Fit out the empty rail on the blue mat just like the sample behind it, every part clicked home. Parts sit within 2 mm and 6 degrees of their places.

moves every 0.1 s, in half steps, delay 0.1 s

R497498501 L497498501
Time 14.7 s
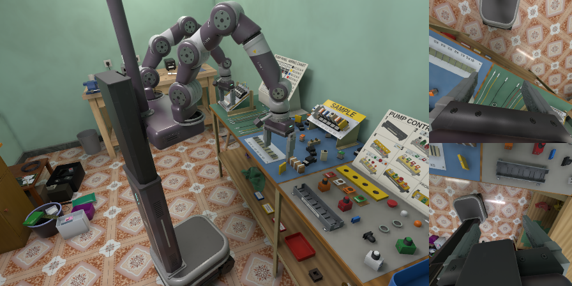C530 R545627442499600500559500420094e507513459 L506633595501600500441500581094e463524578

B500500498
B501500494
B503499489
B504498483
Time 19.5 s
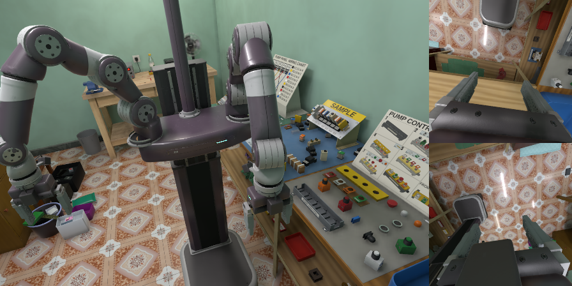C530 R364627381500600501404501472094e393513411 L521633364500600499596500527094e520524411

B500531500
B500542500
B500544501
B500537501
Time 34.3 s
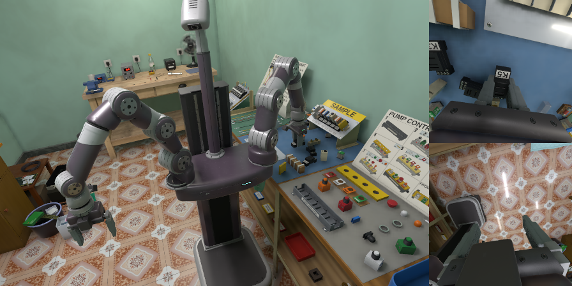C530 R385662387500600501404500472094e422560425 L597683543508599507469496595028e567569510

L501500498
hold
hold
L503512499500498500500
L504526500
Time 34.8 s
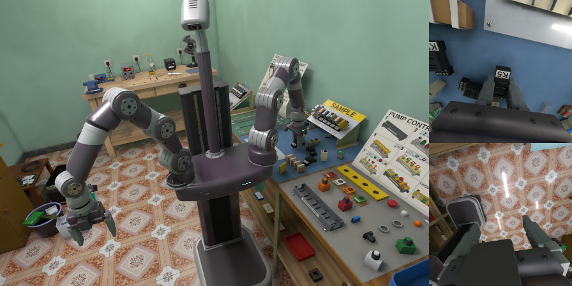C530 R385662387500600501404500472094e422560425 L597684543508599507469496595028e568569510

L503528499
L501520498
L501512498
L500508500
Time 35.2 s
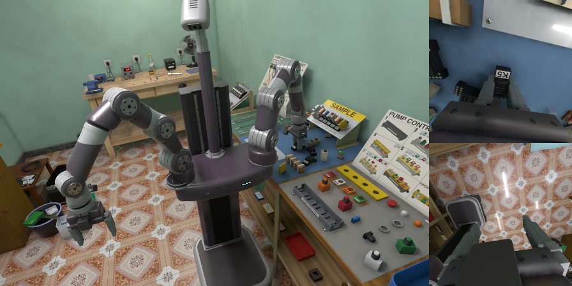C530 R385662387500600501404500472094e422560425 L598689543508599507468496595028e570572513

hold
hold
L500502500502500501500
hold
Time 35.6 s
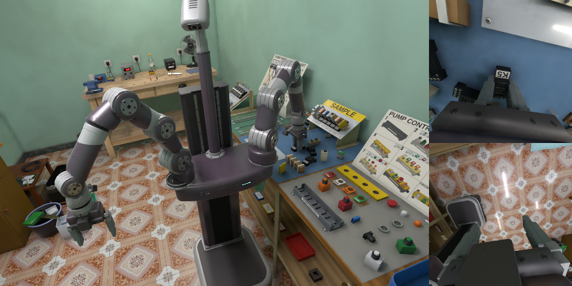C530 R385662387500600501404500472094e422560425 L598690543508599506468497595028e571573513

hold
L501502498500500500512
hold
hold
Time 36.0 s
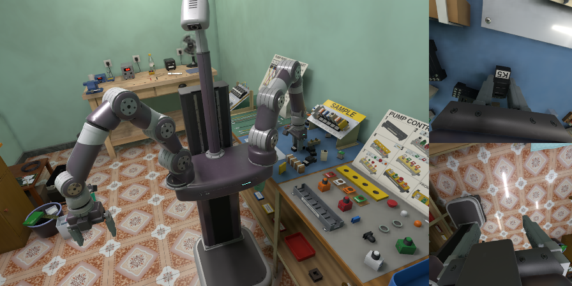C530 R385662387500600501404500472094e422560425 L598690543507599507468496595040e571573513

hold
L498494499
L500480500
L500462500
